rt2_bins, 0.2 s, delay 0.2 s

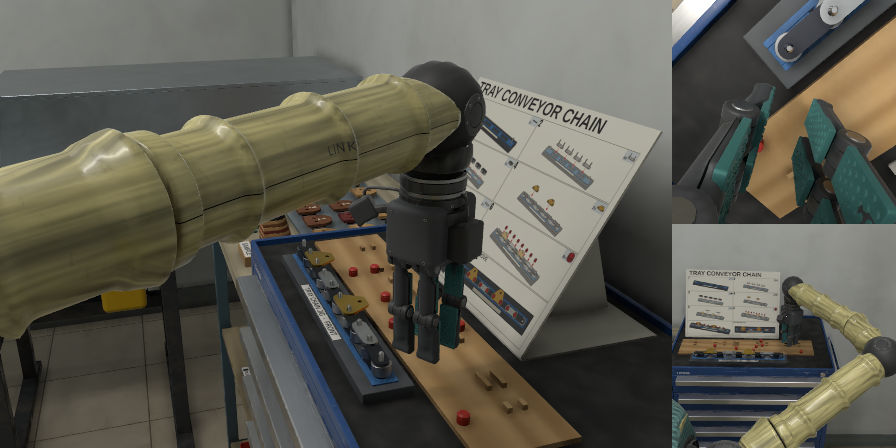R 762 -332 1045, 0 0 -100, 77 64 0, 26. Camera 568 -935 1400, 15 92 -35, 99 -17 -1

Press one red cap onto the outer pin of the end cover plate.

0 135 116 117 127 127 93 196
